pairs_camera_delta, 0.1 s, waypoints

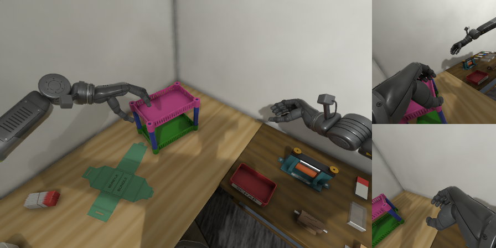R 312 -37 632, -67 14 73, 44 -71 55, 37, tips 15 20 124, 21 72 126, 4 73 125, -13 73 121, -28 75 109. L -151 -42 573, 58 60 55, -70 71 -3, 57, tips 15 -11 124, 21 -82 126, 4 -83 125, -13 -83 122, -27 -86 109. Base. Head 8 48. Camera 694, 0 -67 -74

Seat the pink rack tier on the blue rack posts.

done
